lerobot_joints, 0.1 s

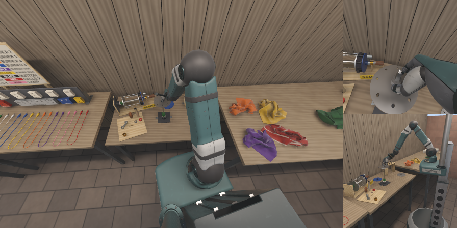R joints -3 32 120 -16 38, 620 58 262, 20 38 -90, 89 -46 0, 14, tips 14 27 124, 15 67 125, 6 45 63. Torso joints 704. Camera 10 154 926, 56 -15 -82, -26 -96 0
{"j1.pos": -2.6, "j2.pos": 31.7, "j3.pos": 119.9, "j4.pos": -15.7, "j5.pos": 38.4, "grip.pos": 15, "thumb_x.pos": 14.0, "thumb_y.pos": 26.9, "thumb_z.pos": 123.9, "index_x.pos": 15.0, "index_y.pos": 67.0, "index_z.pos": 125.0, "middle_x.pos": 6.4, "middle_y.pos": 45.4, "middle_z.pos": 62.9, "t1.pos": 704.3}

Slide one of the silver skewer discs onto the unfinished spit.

{"j1.pos": -2.5, "j2.pos": 39.0, "j3.pos": 118.8, "j4.pos": -21.9, "j5.pos": 38.4, "grip.pos": 0, "thumb_x.pos": 16.0, "thumb_y.pos": 35.4, "thumb_z.pos": 122.1, "index_x.pos": 16.3, "index_y.pos": 58.5, "index_z.pos": 123.0, "middle_x.pos": 6.4, "middle_y.pos": 45.5, "middle_z.pos": 63.0, "t1.pos": 704.3}
